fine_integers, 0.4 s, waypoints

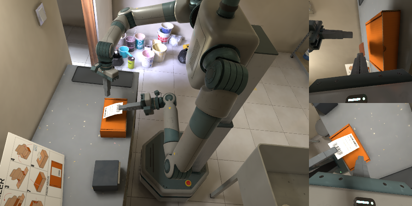R 514 -33 164, -1 17 -99, 79 -60 -11, 0. L 431 50 148, 96 4 -27, -27 -1 -96, 0. Base. Camera 363 722 1012, -10 -64 -76, -99 1 12
51400,-3313,16368,-26781,-13175,-1024,0,43134,5036,14810,-14283,13791,-10410,14,0,0,0

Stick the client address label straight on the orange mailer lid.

51390,-3271,16374,-26782,-13177,-1022,21,43181,1136,14799,-14289,13836,-10439,0,-33,-25,-1
